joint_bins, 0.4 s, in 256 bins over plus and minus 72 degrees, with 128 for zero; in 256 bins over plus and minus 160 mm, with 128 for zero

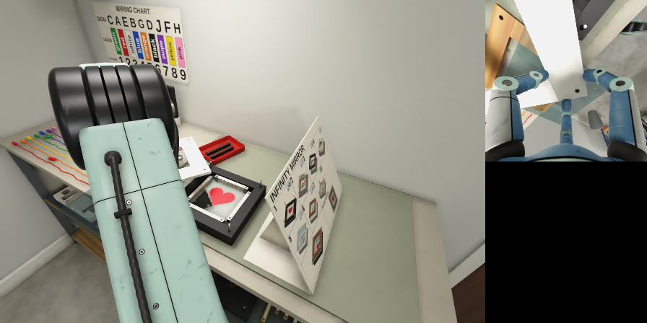R joints -26 38 69 -6 66 -128, 533 258 966, 0 -4 -100, -92 40 -1, 59, tips 0 -39 146, 32 19 146, -32 19 145. Torso joints 255. Base. Camera 9 0 1445, 79 -7 -61, -6 -100 3

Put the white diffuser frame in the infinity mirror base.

133 121 137 129 125 156 79 128 128 128 128 128 128 128 128 128 128 128 128 128
